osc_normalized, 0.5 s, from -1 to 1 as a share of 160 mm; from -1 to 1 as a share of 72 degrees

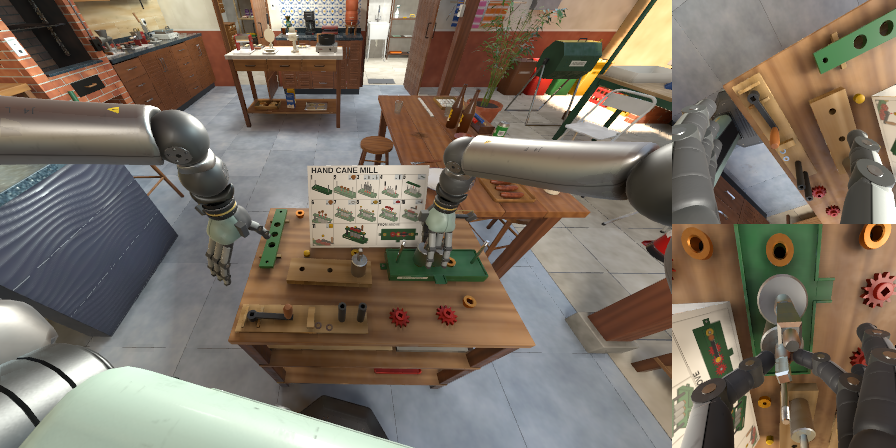R 626 -164 135, -4 1 -100, -97 -26 4, 17, tips 0 -18 143, 23 78 145, 0 17 145, -23 79 145. L 413 316 222, 0 -1 -100, 94 -35 1, 126, tips 0 76 145, 23 -74 147, 0 -74 147, -23 -74 147. Base. Camera 134 19 679, 68 15 -72, 22 -98 0

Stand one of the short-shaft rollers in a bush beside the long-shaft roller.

[-0.061, 0.149, 0.327, 0.000, -0.016, -0.031, 0.58, 0.000, -0.036, 0.008, 0.000, 0.098, -0.056, 0.000, 0.022, 0.005, 0.000, 0.092, -0.052, 0.000, 0.000, 0.000, 0.000, 0.000, 0.000, -1.00, 0.000, 0.000, 0.000, 0.000, 0.000, 0.000, 0.000, 0.000, 0.000, 0.000, 0.000, 0.000, 0.000, 0.000, 0.000]
